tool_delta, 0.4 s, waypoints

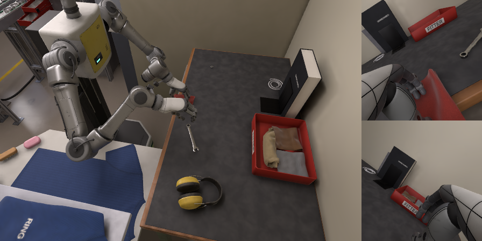R 23 708 585, 43 90 2, 90 -43 -7, 28, tips 15 28 135, 25 72 136, 7 72 136, -11 74 131. L -16 878 841, 2 99 -11, -99 4 16, 45, tips 14 -20 134, 25 -81 135, 6 -81 136, -11 -82 132. Base. Camera 1820, -1 78 62, 100 1 0

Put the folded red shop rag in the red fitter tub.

R502489504499502496501t500500500i500500500 L499500491500500500499t500501500i500500500m500500499
